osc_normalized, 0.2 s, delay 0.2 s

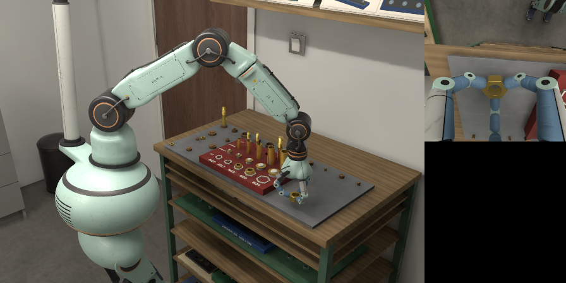R 362 -444 872, 1 -1 -100, 43 90 0, 31, tips 0 -24 132, 20 11 131, -20 11 132. Base. Camera -628 -1214 1681, 58 69 -44, 76 -65 -3

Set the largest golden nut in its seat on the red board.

[0.031, 0.273, 0.027, 0.000, 0.003, 0.214, 0.77, 0.000, 0.000, 0.000, 0.000, 0.000, 0.000, 0.000, 0.000, 0.000, 0.000, 0.000, 0.000]
